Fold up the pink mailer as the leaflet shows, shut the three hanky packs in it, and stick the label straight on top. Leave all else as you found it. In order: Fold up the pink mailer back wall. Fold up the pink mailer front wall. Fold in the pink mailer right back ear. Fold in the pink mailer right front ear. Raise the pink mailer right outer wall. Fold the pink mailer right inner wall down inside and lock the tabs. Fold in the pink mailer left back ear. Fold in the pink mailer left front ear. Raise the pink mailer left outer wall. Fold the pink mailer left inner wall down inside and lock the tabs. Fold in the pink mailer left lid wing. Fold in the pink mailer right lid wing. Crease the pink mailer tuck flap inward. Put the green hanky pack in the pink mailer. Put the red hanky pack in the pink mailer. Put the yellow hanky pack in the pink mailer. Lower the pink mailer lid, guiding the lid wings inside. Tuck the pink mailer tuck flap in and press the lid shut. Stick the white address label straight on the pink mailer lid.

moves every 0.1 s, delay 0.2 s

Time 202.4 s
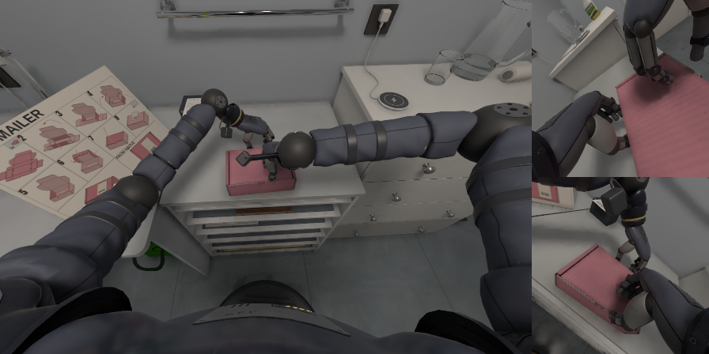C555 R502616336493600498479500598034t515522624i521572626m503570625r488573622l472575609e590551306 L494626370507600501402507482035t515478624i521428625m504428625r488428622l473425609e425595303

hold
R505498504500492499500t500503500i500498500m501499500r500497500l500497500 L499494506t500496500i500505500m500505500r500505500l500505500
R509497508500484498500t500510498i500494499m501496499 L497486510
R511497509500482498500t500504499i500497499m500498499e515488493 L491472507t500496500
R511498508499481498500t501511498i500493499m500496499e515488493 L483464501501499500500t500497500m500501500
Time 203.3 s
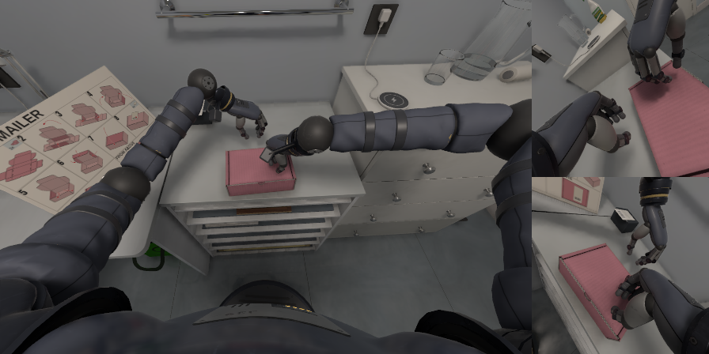C555 R508614341499600496445503584023t516530623i521566625m504568625r488570622l472572609e599545301 L487613373508599507403509476019t516469623i521436625m504434625r488432622l473430609e418592303

R511497508500481498500 L485501501511486496500
R510497508499481498500 L484501501511486495500
R510498508499481498500 L483501501510486495500i500498500
R511498508500481498500e503500498 L483501502510485494500
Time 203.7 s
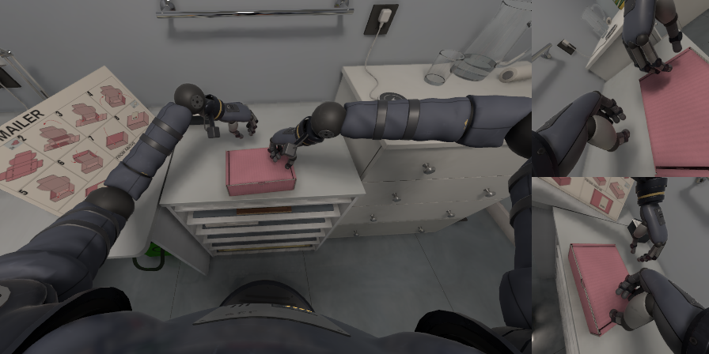C555 R513613344503600496424505565030t515525624i521570626m504570626r488570622l472572609e601543299 L480613374510596525412520457023t515472624i521434625m504433625r488432622l473430609e409599293

R511498508500481498500 L482501503509485494500
R511497508500481498500 L481501503509485494500
R510498507500481498500 L479501504509485494500
R510498507500481497500 L478502505508484494500
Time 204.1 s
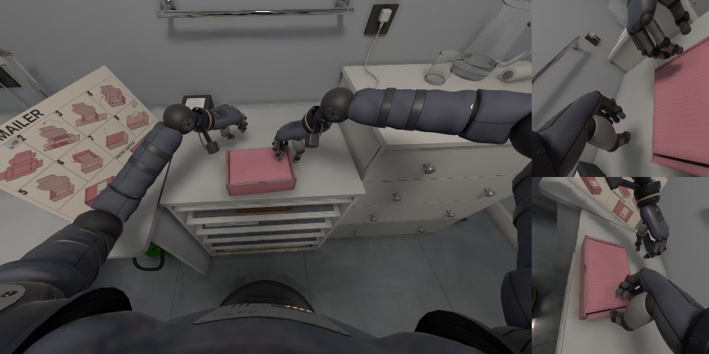C555 R518612348507600496409508541030t515525624i521570626m504570626r488570622l472572609e601544299 L473612376511590541426535443025t515473625i521433625m504433626r488432622l473430609e405605282

R510498508500481497500 L478502506507484495500
R511498508500481498500 L479503507506483495500
R511498508500481498500 L479503509505483495500
R510498507499482498500e490500506 L479503510506483494500
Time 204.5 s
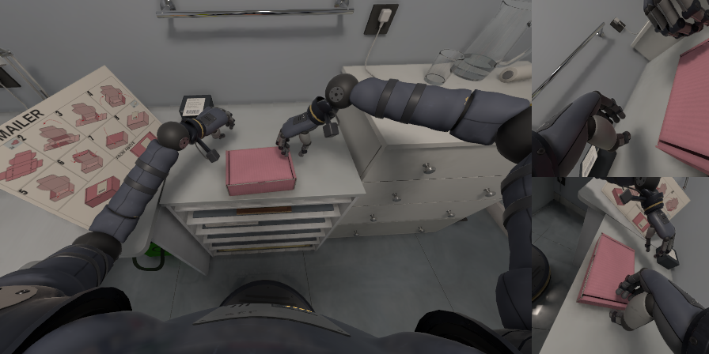C555 R523611352512599499401512510030t515525624i521570626m504570626r488570622l472572609e599548301 L462613379506584555448549430025t515473625i521433625m504433626r488432622l473430609e407613273

R506498505500489498500e492498505 L478503510506484493500e514511492
R501499502500496499500 L478504510507485493500e527515486
L477504511509485492500e536517485
R501500499 L479506512509486491500e533514488
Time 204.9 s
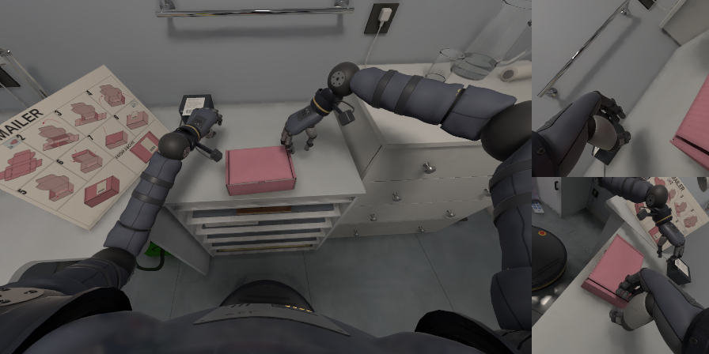C555 R526610354514599501401514492030t515525624i521570626m504570626r488570622l472572609e597548302 L452614384500578563471560426025t515473625i521433625m504433626r488432622l473430609e416619267

L477505514510489490500e525509493
L475507515511492488500
L472508518511497487500
L469508521509501487500
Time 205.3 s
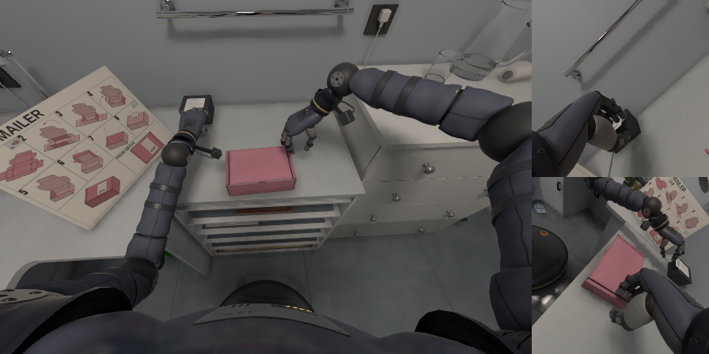C555 R526610354514599501401514492030t515525624i521570626m504570626r488570622l472572609e596548302 L443616390500569572492572431025t515473625i521433625m504433626r488432622l473430609e426624263

L468507523504506487500
L470506522498510489500
L478503513497507494500
L490501503
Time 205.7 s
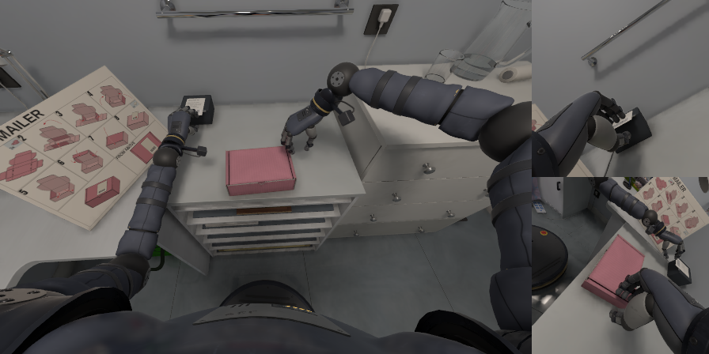C555 R526610354514599501401514492030t515525624i521570626m504570626r488570622l472572609e596548302 L431619400516561578504578438025t515473625i521433625m504433626r488433622l473430609e408614271

L501500499
hold
hold
hold
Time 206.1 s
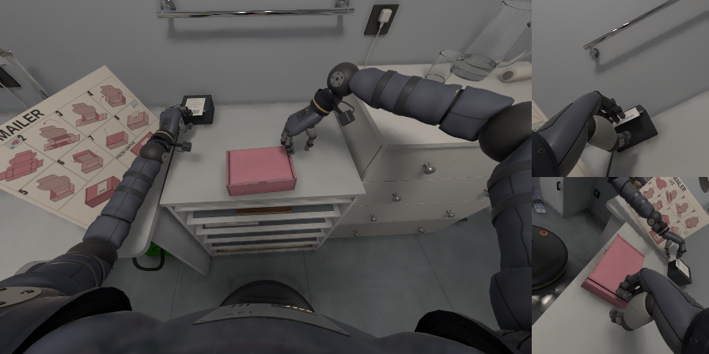C555 R526610354514599501401514492030t515525624i521570626m504570626r488570622l472572609e596548303 L427620402521562576504577436025t515473625i521433625m504433626r488433622l473430609e403611272

R499500500 L500501500
R499500500
hold
hold
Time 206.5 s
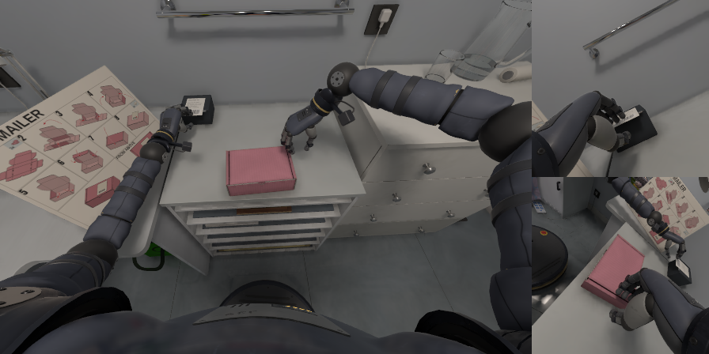C555 R526610354514599501401514492030t515525624i521570626m504570626r488570622l472572609e596548303 L427620402521562576504577436025t515473625i521433625m504433626r488433622l473430609e404611272

R500500500
hold
L500500505
L499500514
L498500520
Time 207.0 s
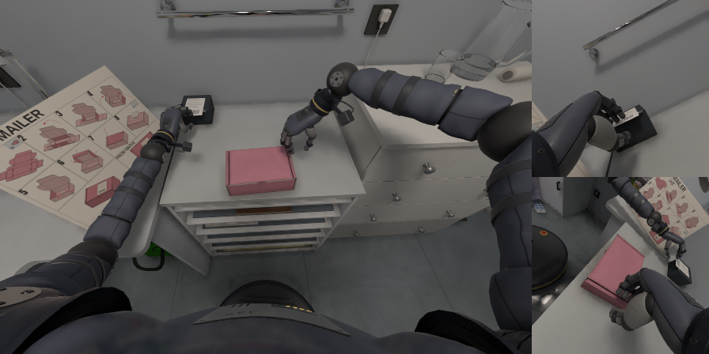C555 R525610354514599501401514492030t515525624i521570626m504570626r488570622l472572609e596548303 L427620403521562576504577436025t515473625i521433625m504433626r488433622l473430609e404611273

L498501520
L498501514
hold
hold
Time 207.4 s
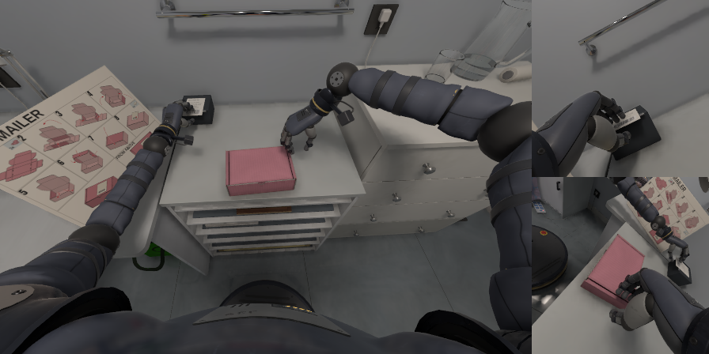C555 R525610354514599501401514492030t515525624i521570626m504570626r488570622l472572609e596548302 L426620410522562575504577436025t515473625i521433625m504433626r488433622l473430609e404606280

hold
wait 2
L501500500
hold
L501500500
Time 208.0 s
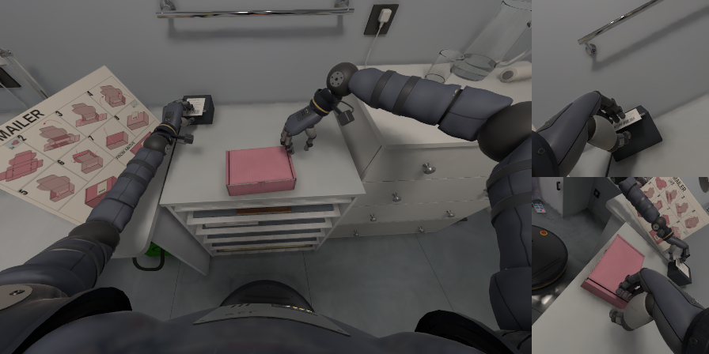C555 R525610354514599501401514492030t515525624i521570626m504570626r488570622l472572609e596548303 L426620411521562576504577436025t515473625i521433625m504433626r488433622l473430609e404606281

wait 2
L500499500
Lt500494500i500503501m500505500r500504500l500504500
Li500504501m500506500r500505500l500505500
Lt500494500i500505500m500506500r500505500l500505500
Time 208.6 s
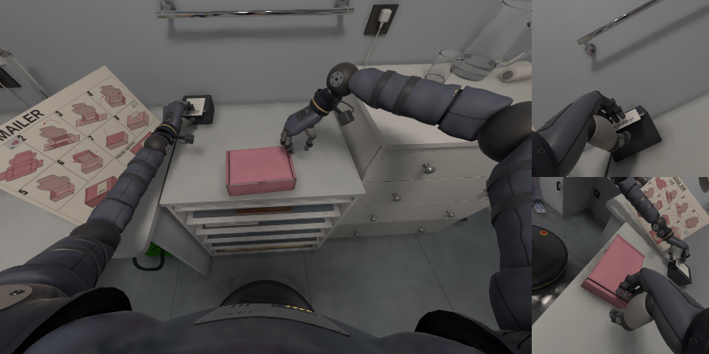C555 R525610354514599501401514492030t515525624i521570626m504570626r488570622l472572609e596548303 L427620411521562576504577436023t515472625i521433625m504434626r488433622l473431609e404606281

Lt500494500i500508500m500506500r500505500l500505500
Lt500495500i500507500m500506500r500505500l500505500
Lt500494500i500507500m500506500r500505500l500505500
Lt500494499i500508499m500501499r500505500l500505500
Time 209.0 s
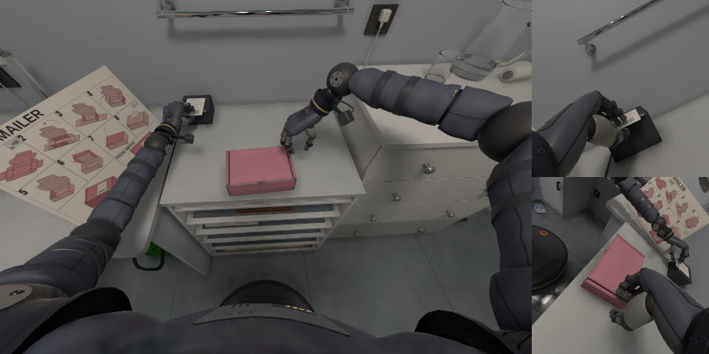C555 R525610354514599501401514492030t515525624i521570626m504570626r488570622l472572609e596548303 L427620411521562576504577436009t515465625i521441626m504441626r488440622l472438609e404606281

Lt500495498i500503499m500503498r500508500l500509500
Lt501492497i500504498m500505497r500504500l500507500
Lr500502499
Li500502499r500504498
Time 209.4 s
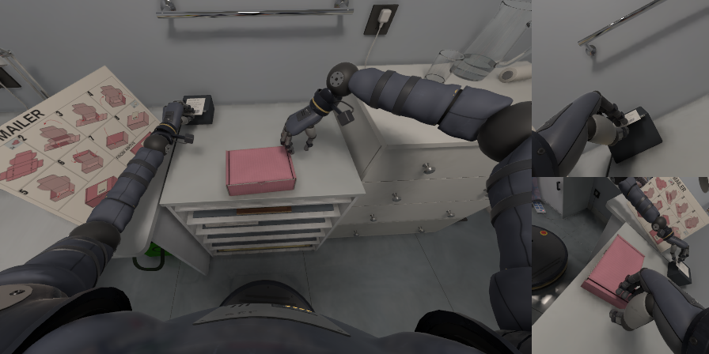C555 R525610354514599501401514492030t515525624i521570626m504570626r488570622l472572609e596548303 L426619411521561576503577437003t515463625i521447625m504443625r487444623l472446610e404606281

Lt501493497r500503499
Lt501492497i500503499
Lt501491497
Lt501490497i500504498m501504499
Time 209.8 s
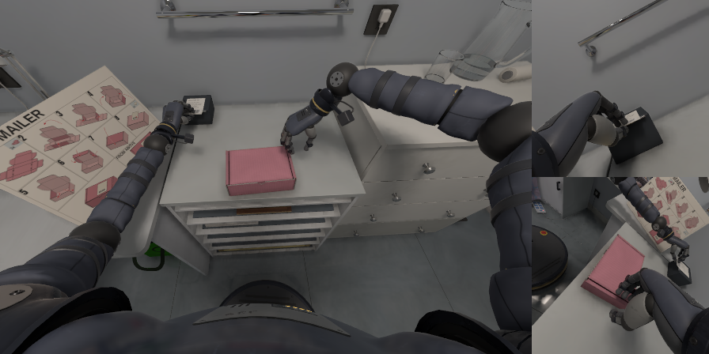C555 R525610354514599501401514492030t515525624i521570626m504570626r488570622l472572609e596548303 L427619411521561576503577437001t515462624i521447625m504443625r487444622l472448609e404606281

Lt501489497r501504498
Lt501489496i499505498
Lt501488496m500505498
L500503501t501489496i499506498
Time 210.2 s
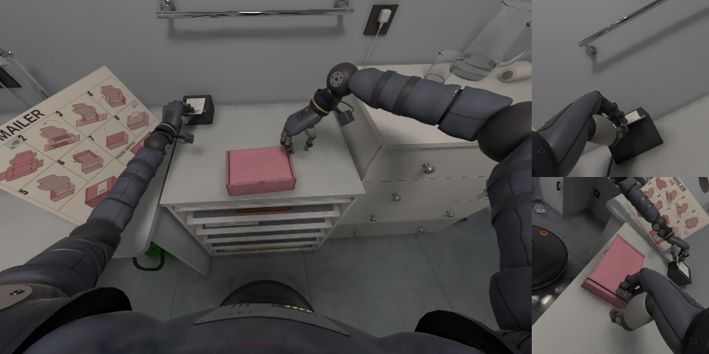C555 R525610354514599501401514492030t515525624i521570626m504570626r488570622l472572609e596548303 L426619411521561576503577437000t515460624i521447625m504443625r488444622l472448609e404606281

L500495500
L500485499
L500472494
L503464487i500508497r500501500l500501500
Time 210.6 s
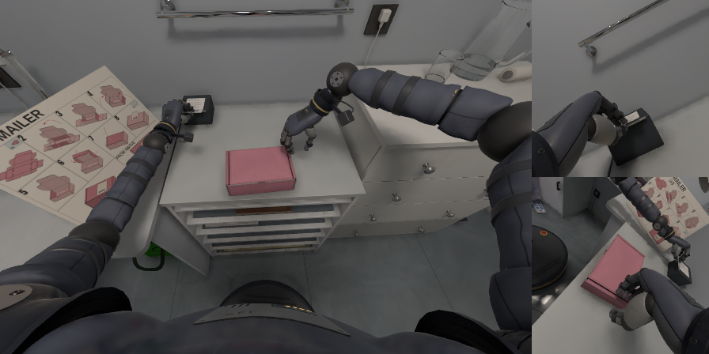C555 R525610354514599501401514492030t515525624i521570626m504570626r488570622l472572609e596548302 L427616410521562576503577436000t515459623i521447625m504445625r488446621l472448609e404606280

L514470478499501499500t501496499i500506498m500502499r500499500
L525483472498501499500
L529489470498500499500
L529490470499500499500t501493498m500503499
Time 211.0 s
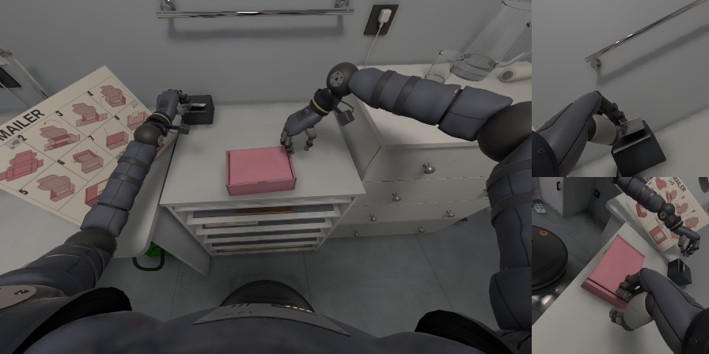C555 R526610354514599501401514492030t515525624i521570626m504570626r488570622l472572609e596548303 L432605402522563574504576435000t515458623i521447625m504445625r488447621l472449609e405610275

L530490470499501499500t501492497i499507497
L531491470498501499500t501491497
L532492471i499508497m500504499
L532493471498500500500t501491497
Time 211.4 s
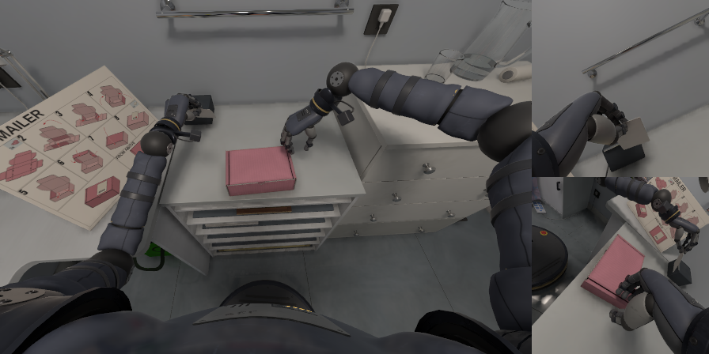C555 R525610354514599501401514492030t515525624i521570626m504570626r488570622l472572609e596548303 L447600387524564573504574433000t515458623i521447625m504446625r488446621l472449609e414619267

L532493472498500499500
L533493472
L534495472499501499500e520509487
L534496472498501499500e508504490
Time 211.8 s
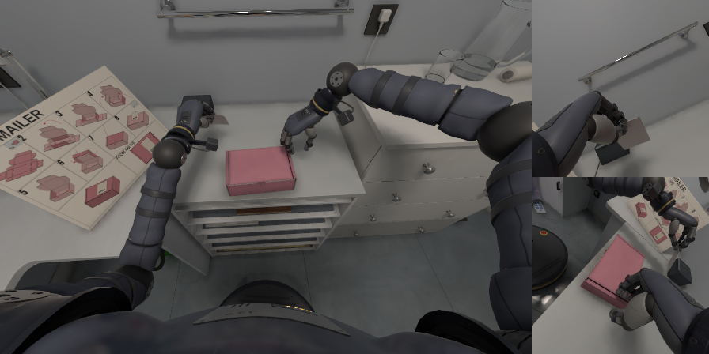C555 R525610354514599501401514492030t515525624i521570626m504570626r488570622l472572609e596548303 L459597376524566572505573432000t515458623i520447625m503446625r488446621l472449609e425625260

L534496473e501501494
L534496473498501500500e502501496
L534497474498501499500e500500499
L535497474e502500501
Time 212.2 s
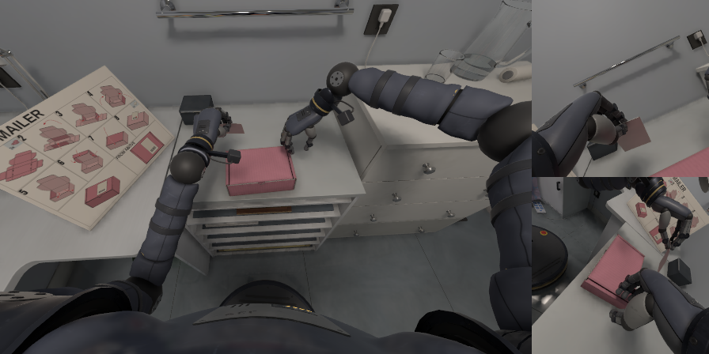C555 R525610354514599501401514492030t515525624i521570626m504570626r488570622l472572609e596548303 L474595363525567570505571430000t515458623i520447625m503446625r488446621l472449609e428626256

L535498474499500500500e502500504
L535498474498501499500e503499508
L535497474498501499500e505498509
L533498476e505497512
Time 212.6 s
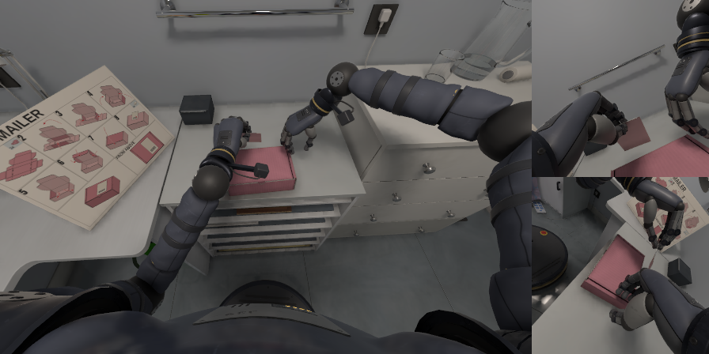C555 R525610354514599501401514492030t515525624i521570626m504570626r488570622l472572609e596548303 L490594352526568568506570428000t515458623i520447625m503446625r488446621l472449609e429626257

L520499485499500500500e502498510
L506500495
hold
hold
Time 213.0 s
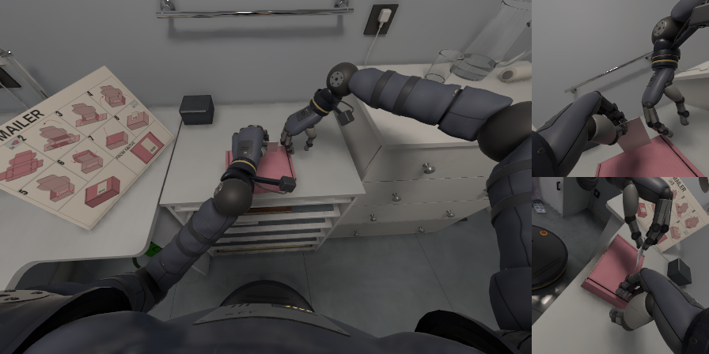C555 R525610354514599501401514492030t515525624i521570626m504570626r488570622l472572609e596548303 L499594345526569567506568427000t515458623i520447625m503446625r488446621l472449609e431625261

hold
hold
L500506499506498501500t500490497i500509497m501504498l500501500
L500512497511496501500
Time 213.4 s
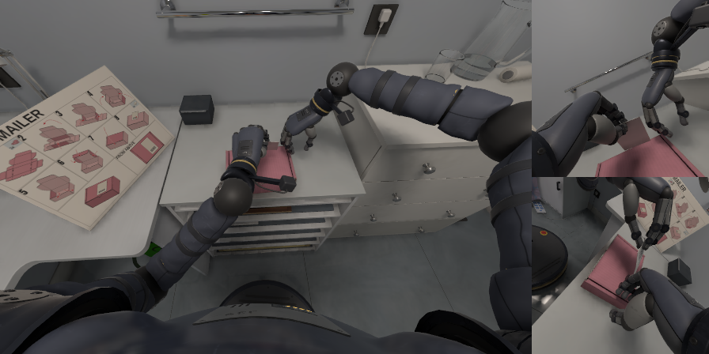C555 R525610354514599501401514492030t515525624i521570626m504570626r488570622l472572609e596548303 L499594345527569567506568427000t515458623i520447625m503446625r488446621l472449609e431625261

L501513496513496501500
L502513496514496502500
L502513496514496502500
L502512497513496502500
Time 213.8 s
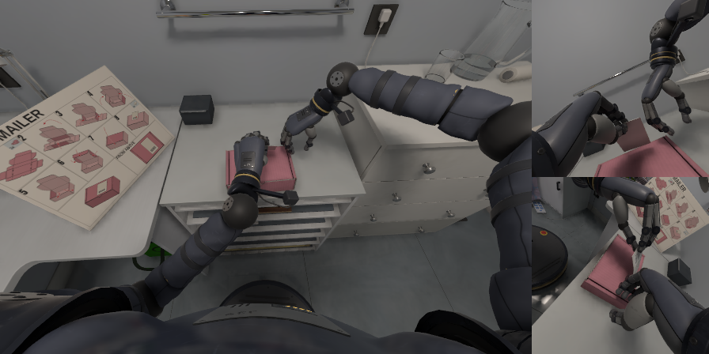C555 R525610354514599501401514492030t515525624i521570626m504570626r488570622l472572609e596548303 L499598344521556580509581442000t515458624i521448625m504446625r488446621l472450609e430628251

L501508498508498501500
hold
hold
hold
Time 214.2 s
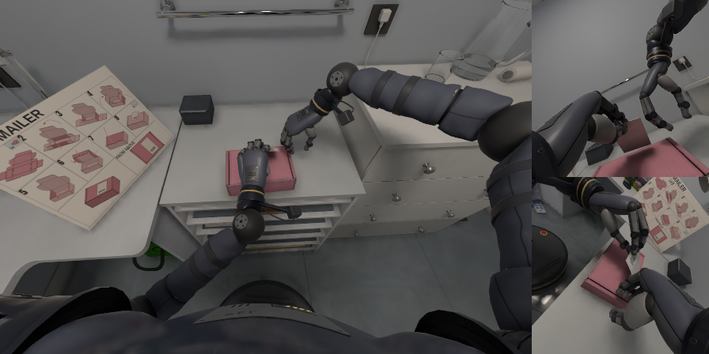C555 R525610354514599501401514492030t515525624i521570626m504570626r488570622l472572609e596548303 L499602343517546587509587452000t515458624i521448625m504446625r488446621l472450609e430628245

hold
hold
L499499500
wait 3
L498507500504499498500
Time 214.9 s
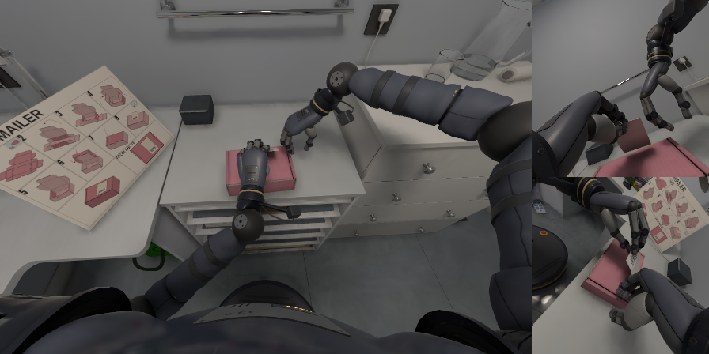C555 R525610354514599501401514492030t515525624i521570626m504570626r488570622l472572609e596548303 L499601343517546587509587452000t515458624i521448625m504446625r488446621l472450609e430628246

L498514499507499496500
L500518493503500497500
R496500501 L502518489497500498500t501491497i499509496
R478502505 L502518490493500499500
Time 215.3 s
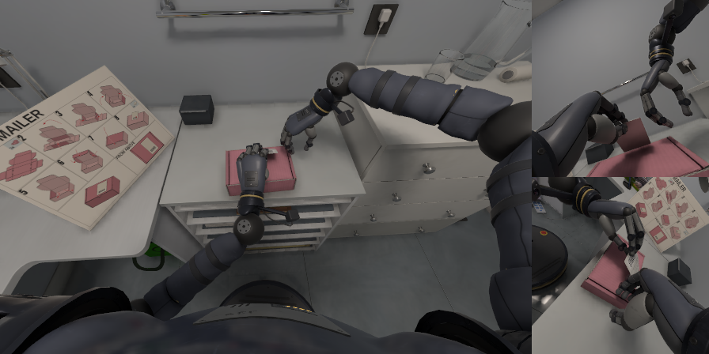C555 R525610354514599501401514492030t515525624i521570626m504570626r488570622l472572609e596548303 L499607341518541589513589456000t515458624i521448625m504446625r488446621l472450609e429628242

R458504508 L501517493493500499500
R450504504e463501516 L499515497493500499500e499500496
R454503498e470498511 L499511499493500499500
R474510495501501500500 L500505498
